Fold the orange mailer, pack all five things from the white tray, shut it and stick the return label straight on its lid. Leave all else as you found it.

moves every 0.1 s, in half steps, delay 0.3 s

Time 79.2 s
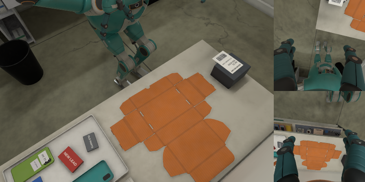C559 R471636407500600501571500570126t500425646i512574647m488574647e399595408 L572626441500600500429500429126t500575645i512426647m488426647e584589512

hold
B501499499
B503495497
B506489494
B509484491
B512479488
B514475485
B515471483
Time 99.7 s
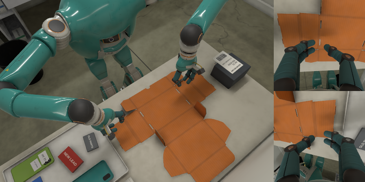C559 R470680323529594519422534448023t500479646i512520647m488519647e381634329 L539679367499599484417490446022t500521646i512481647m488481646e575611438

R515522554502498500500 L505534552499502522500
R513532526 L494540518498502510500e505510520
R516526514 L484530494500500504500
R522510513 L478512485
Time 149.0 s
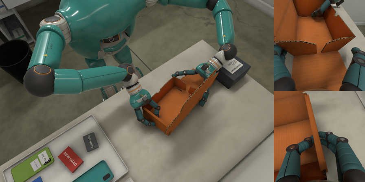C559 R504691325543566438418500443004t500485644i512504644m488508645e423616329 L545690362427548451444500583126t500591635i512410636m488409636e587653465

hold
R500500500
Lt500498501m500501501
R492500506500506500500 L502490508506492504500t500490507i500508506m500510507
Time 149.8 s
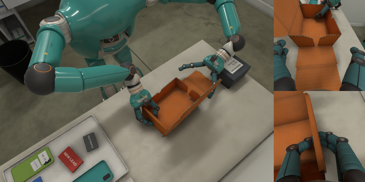C559 R501692327534572439413500451004t500485644i512504644m488507645e424615330 L552683368429548448438495579126t500584640i512415640m488416640e587647473

R477502521500522500500 L505466520518472514500t500493502i500511503m500511502
R482500514500516500500 L500466518518472514500t500494501i500511501m500512501
L496470514516472514500t500496500i500512500m500512500
L492474508516472512500t500495500i500511500m500512500
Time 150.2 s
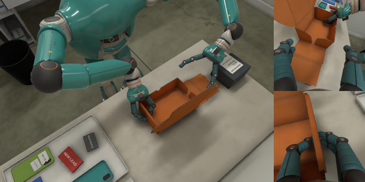C559 R496692332524571434406500465004t500485644i512504644m488507645e429615331 L553675372437550441425478562126t500573646i512429647m488430646e586638482

L490478502518472512500t500491500i500511500m500511500
L486480498518472514500t500490500i500511500m500512500
L480484495518472514500t500491500i500511500m500512500
L476486489518472514500t500492499i500511500m500512500
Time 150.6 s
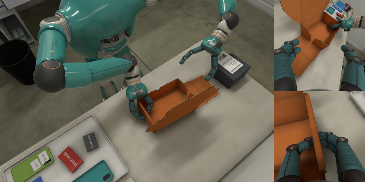C559 R495692332522571434405500468004t500485644i512504644m488507645e430615331 L552670374444552435417466544108t500567646i512441647m488443647e585632486

L472490485518472514500t500492499i500512500m500512500
L468492483518472514500t500491500i500511500m500505500
L467492479518470512500t500491500i500505500m500505500e505494472
L465494477518470514500t500490500i500505500m500503500e505492464
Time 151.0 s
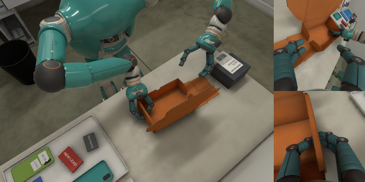C559 R495692332522571434405499468004t500485644i512504644m488507645e430615331 L548667373453556432414453520083t500556646i512454647m488456647e584628487

L465494477518470514500t500490500
L465496479518472514500t500495500i500501500m500501500
L465494479518472514500t500494499i500507499m500507499
L465494477518470514500t500496500i500501500m500501500
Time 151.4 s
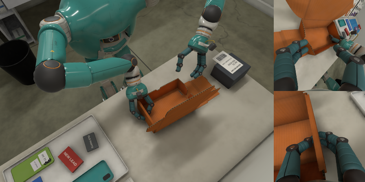C559 R495692332522572434405499468004t500485644i512504644m488507645e430615331 L540665367464563431418443491063t500543646i512463647m488463647e586627478

L465494477518470514500t500492499i500506499m500506499
L465494477518470514500t500499500i500497500m500498500
L467494477518470512500
L478496485512480508500
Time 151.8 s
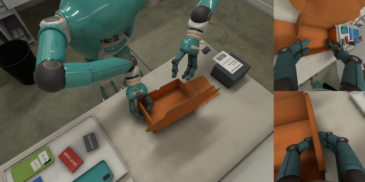C559 R495692332522571434405499468004t500485644i512504644m488507645e430615332 L533664363471568433427439469055t500538645i512466646m488466646e586627470

L490498494504492504500
hold
hold
L483508470502502500500
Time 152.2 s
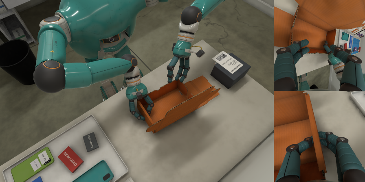C559 R495692332522571434405499468004t500485644i512504644m488507645e430615332 L527664359477573436438438451055t500537645i512464646m488465646e585627457

L466516439504504500500
L458520427504506500500
Rm500484493 L460520429502506500500e474510419
L460520431502506500500
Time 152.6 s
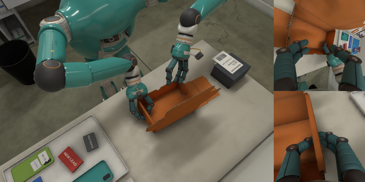C559 R495692332522571434405499468004t500485644i512504644m488507645e430615331 L525665355477574437438438451056t500537645i512464646m488465646e585628453

L460518431502506502500
L460522433502506502500
L464526439502504500500
L473538461
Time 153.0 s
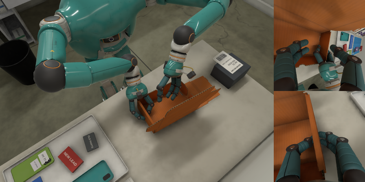C559 R495692332522571434405499468004t500485644i512504644m488507645e430614332 L516669340474575440436440452056t500537645i512464646m488465646e579631435

L481544480500500500500
L492528494
L498508498
hold
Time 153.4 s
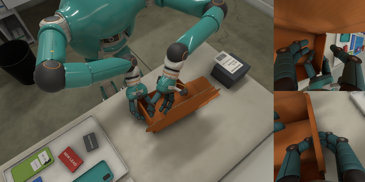C559 R495692332522572434405499468004t500485644i512504644m488507645e430614332 L509676329472576442435440453056t500537645i512464646m488465646e572635422

hold
L500512502
L502524502
L502528500
L500524500
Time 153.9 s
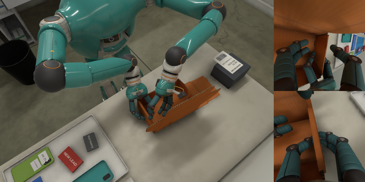C559 R495692332522571434405499468004t500485644i512504644m488507645e430614332 L508679328472576442435440453056t500537645i512464646m488465646e571638421

L500524500
L500526502
Rt500522490i500485492 L500522502t500496500
Le498498496
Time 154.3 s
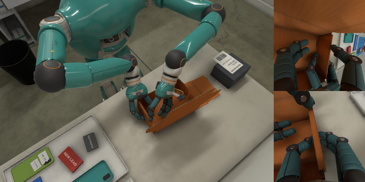C559 R495692332522572434405499468004t500485645i512504644m488507645e430615331 L509683328472576441435440453057t500539645i512464646m488465646e572640421

Lt500492501
Lt500491501
Rt500519491i500486493m500487495 Lt500490501
Rt500515493i500489494m500490496 Lt500489500
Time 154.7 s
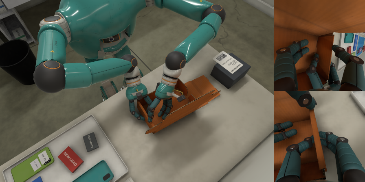C559 R494693332522572434405500468004t500485645i512505644m488507645e430615331 L509685328471575440436439454061t500542645i512464646m488465646e572641421

Rt500513495i500490495m500492497 Lt500489500
Rt500511496i500492496 Lt500489499
Rt500509496i500493496m500492497 Lt500488499
Rt500509496m500493497 Lt500488499
Rt500508497i500494497m500494498 Lt500487499
hold
Rt500507497i500495497m500495498 Lt500487499
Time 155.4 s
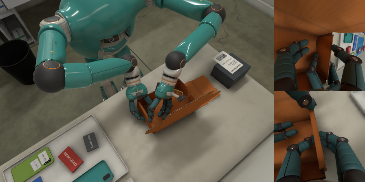C559 R495693332522572434405500468005t500484645i512505644m488508646e430615331 L508684328471574440436438455059t500540646i512464646m488465646e572641421

Rt500505498i500496498m500496498 Lt500487499
Rt500502499i500498499m500498499 L502520504t500486499
Rt500499500i500501500m500501500 L502522504
R500500500t500498500i500502500m500502500 L504524502
Rt500497500i500503500m500503500 L506522500t500487498
R500500500t500496500i500504500m500504500 L506506502
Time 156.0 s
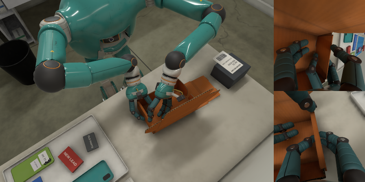C559 R495692332522571433405500468007t500483645i512506645m488509646e430615331 L508684328470574440436438455057t500538646i512464646m488465646e572641421

R500498500t500490500i500514501m500513500 L508486502
R500496498t500489499i500514501 L508472502
R498494498t500490499i500512501m500510500 L504462500t500496499
Ri500506501 L500472500t500506501
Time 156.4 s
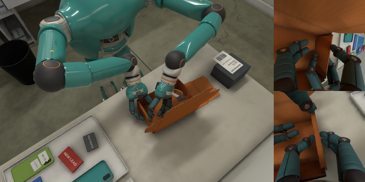C559 R495692332522571433405500468015t500479646i512510645m488512646e430615332 L508684328471575441436439454054t500535645i512464646m488465646e572641421

Ri500503501 Lt500510501
L500498500t500509501
Rt500502500
hold
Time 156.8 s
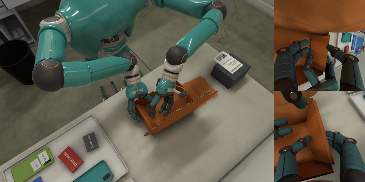C559 R495690332522571433405500468039t500468645i512523646m488524646e429614332 L509678329472576442435440453048t500530645i512464646m488465646e572637421

Rt500504500
Lt500501500
Rt500504501
hold
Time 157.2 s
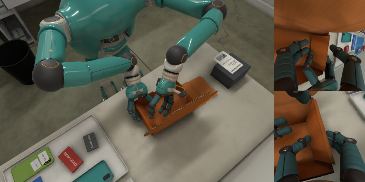C559 R495691332522571434405500468038t500468645i512524646m488524646e429614332 L509678329472576442435440453055t500536645i512464646m488465646e572637421

Rt500503500i500497500m500497500 L498502498500502498500
Rt500507498i500494499m500494499 L492508490498504494500
Rt500505498m500495499 L488514484498504490500
Rt500505499i500495499m500494499 L490518486500504492500
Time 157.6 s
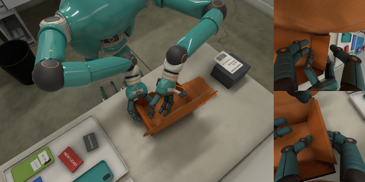C559 R495691332522571434405500468035t500472646i512524647m488524646e429614332 L509678328472576442435440453055t500537645i512464646m488465646e572637421

L496518492500502496500
Rt500503500i500498500 L500522498
Rt500502500i500499500m500497500 L502520500
hold
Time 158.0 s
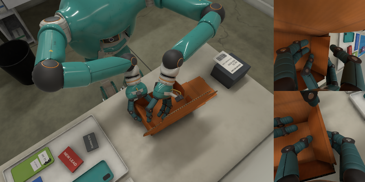C559 R494691332522571434405500468030t500474645i512519646m488522646e429614332 L507681326474577442430444456056t500537645i512464646m488465646e570638418

hold
Rt500501499i500501500m500498499
hold
Rt500504499i500498500m500496499 L500506500
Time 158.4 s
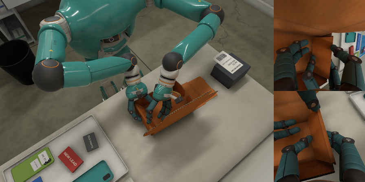C559 R495691332522571434405499468031t500473646i512519646m488522647e429614332 L507684326474577442430443456056t500538645i512464646m488465646e570639418

R500498500t500511497i500492497m500491497 L498510500502500498500
R498496500500498500500t500518494i500486495m500485495 L498512500504500496500
R498494498498494498500t500522492i500483494m500481494 L500510500506498494500t500499501
R498492498496490498500t500522491i500482493m500481493 L500508502506498494500t500498501
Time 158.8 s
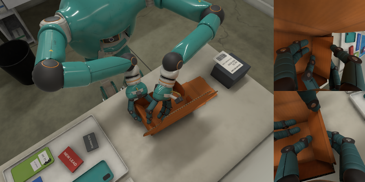C559 R495691332522571434405500468031t500473645i512520646m488522647e429614332 L507684326474577441430443456056t500538645i512464646m488465646e570640418

R500492498496488498500m500483493 L498508502506498494500
R500490498496490498500t500522491i500481493m500482493 Lt500495500
R500490498496490498500 L496510502508500496500t500494500
R502488498494488498500m500483494 L496510504508500494500t500493500
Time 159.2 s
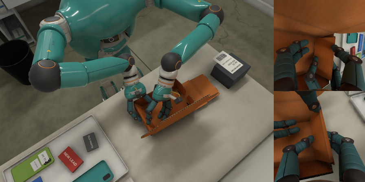C559 R494690332527570434407500463023t500478644i512517646m488518645e426613331 L507684326477579443429446454059t500541646i512464646m488465646e569638417

R502486496494488496500i500481492 L496512504508500494500t500493500
R502484496494488496500 L496512504508500494500t500493499
R504484496494486496500 L494514504508500492500t500492499
R506484496494490496500 L494514506508500492500
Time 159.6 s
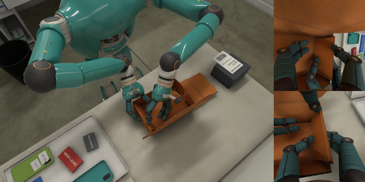C559 R493689332531569434410500457022t500479644i512517646m488518645e424613330 L508683325479580444429448452059t500540646i512464646m488465646e568638416

R508492500498502498500 Lt500493500
R510496502500512500500e528492507 Lt500493500
R510502502502516502500
R508504502504516502500 L496518504t500493500
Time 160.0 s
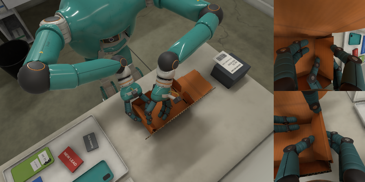C559 R493689331535568436412500452021t500480644i512517646m488518646e420613330 L508683325482582445428451450057t500538645i512464646m488465646e567636415

R506508502504518502500
R506510502504516504500t500519492i500480492m500481493
hold
hold
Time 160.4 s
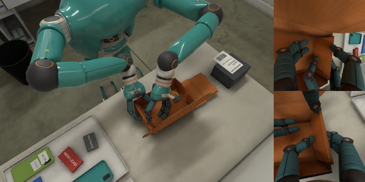C559 R494690332527570434407501462021t500480644i512517646m488518646e426613331 L507683326482582446428451450055t500537645i512464646m488465646e566636414

Lt500496500
hold
Lt500497500
R498500498498494500500 L500516498504500498500
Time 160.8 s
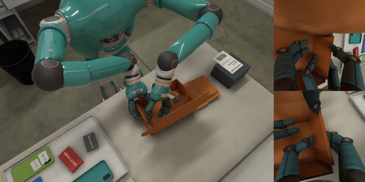C559 R495690332523571434405500467020t500480644i512516646m488518646e429614332 L507683326482582446428451451054t500535645i512464646m488465646e566636414

R498496496496490498500
R498492496496488498500 L500516498502500498500t500498500
R498490496496486498500
R500488496496486498500 L498516500504500500500
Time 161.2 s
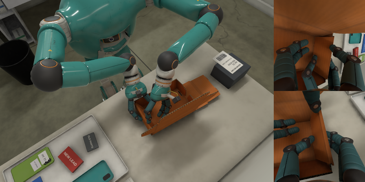C559 R494690332525570433406500465020t500480644i512516646m488517646e428614331 L507683326481582446428451451054t500536645i512464646m488465646e566636415

R500486496494486498500
R500486496494486498500 L496516502502502498500
R502484496494486496500
hold
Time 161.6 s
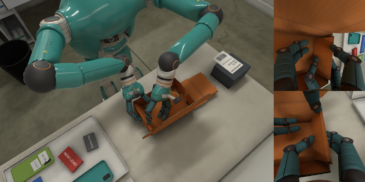C559 R494689332532568434410500456020t500480644i512517646m488517646e424613330 L507683325480581445429449451056t500537645i512464646m488465646e567637415

hold
hold
hold
hold
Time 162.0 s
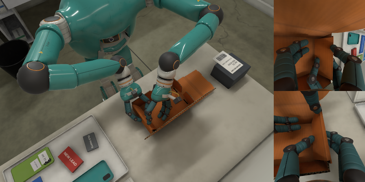C559 R493689331537567436413500451020t500480644i512517646m488517646e419613330 L507683325480580444429449452056t500537645i512464646m488465646e567637415

R508496500t500518493i500479491m500481492 L498486510506502496500
R508502500 L504458518510502494500e496456500
R502512500 L517442540516500488500e500444508
R498518500t500520492i500483492m500483493 L534446563524500481500t500502500e506442518
L542460577529500477500t500503500
R500504500 L548472579531500477500
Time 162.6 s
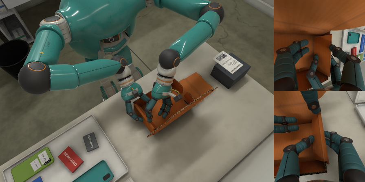C559 R494688331538566435413501450019t500479645i512514646m488516646e420613330 L508679327481582446428451451053t500534645i512464646m488465646e567633416

L560494574531500477500
L568516566531498477500
R500504500500500502500 L574530562531498477500
L571530556529500477500
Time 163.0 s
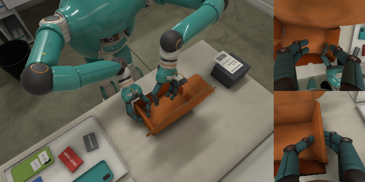C559 R494690331538565435414501450019t500479645i512514645m488515645e421615329 L517670342495593463422473443055t500536645i512464646m488464646e569622420

L545520535520500485500
hold
hold
hold
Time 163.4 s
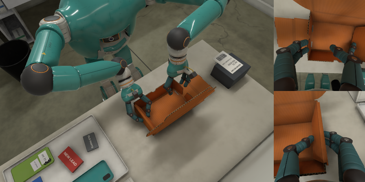C559 R494690331538565435414500450019t500479645i512514645m488515645e421615329 L532675357511598484420499440055t500537645i512464646m488464646e572620425

L500500500t500505500i500496500m500495500
Lt500513500i500488500m500487500
Lt500521500i500480500m500479500
Lt500524500i500477500m500474500
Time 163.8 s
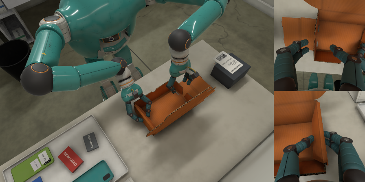C559 R494690331538565435414500449019t500479645i512514645m488515645e421615329 L534676358513598488420503440055t500537645i512464646m488464646e572621425

Lt500527500i500472500m500474500
Lt500524497i500472495m500472495
Lt500526490i500472489m500473489
Lt500525485i500472484m500472484
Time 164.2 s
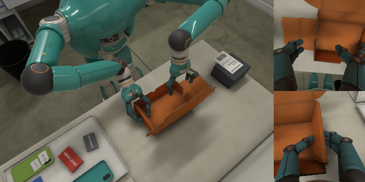C559 R494690331538565435414500450019t500479645i512514645m488515645e421615329 L534676358513598488420503440093t500556646i512446647m488445647e572620425

Lt500524482i500477485m500477485
hold
hold
L502508498t500502497
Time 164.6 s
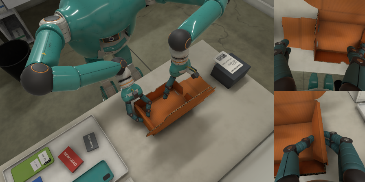C559 R494690331538565435414500450019t500479645i512514645m488515645e421615329 L534676358513598488420503440126t500587638i512412639m488412638e572620425

L506546492500504500500
L510586486500506500500e502538490
L510598486500506500500e500542490
R498502500 L508590488500506500500
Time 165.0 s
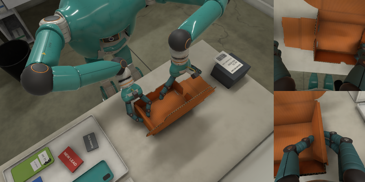C559 R494690331538565435414500449019t500479645i512514645m488515645e421615329 L534676358513598487420503440126t500602626i512399629m488398629e572621425

L504574494
L500558498
L500532500
hold
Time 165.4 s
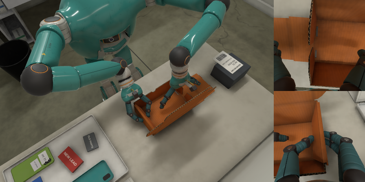C559 R494690331538565435414500449019t500479645i512514645m488515645e421615329 L536695355513598487418503443126t500601626i512399629m488398629e572630423

Lt500501500m500501501
hold
Rt500516494i500487494m500488495 Lm500502501
R498502500500498502500t500505498i500496498m500496498 L500522502m500502502
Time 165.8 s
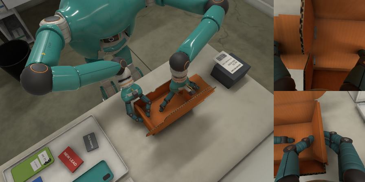C559 R494690331538565435414500450019t500479645i512514645m488515645e421615329 L536700355512598486417502444126t500602625i512399629m488396627e573633423

R496500500500494502500t500499500i500501500m500501500 Lm500502502
R494500500500492500500t500498500i500502500m500502500
R494500500500494500500t500498500i500503500m500503500 Lm500503502
R494500498500494502500m500503500e490490502
R496500496500494502500 Lm500504503
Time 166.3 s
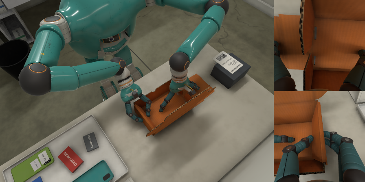C559 R494690331540565436415500447024t500476645i512516646m488516646e420615329 L536700355512598486417502444126t500602625i512399629m488396627e573633423

R504500486500496500500
R513500476t500502499
R517498470498500498500
R519498467t500503499
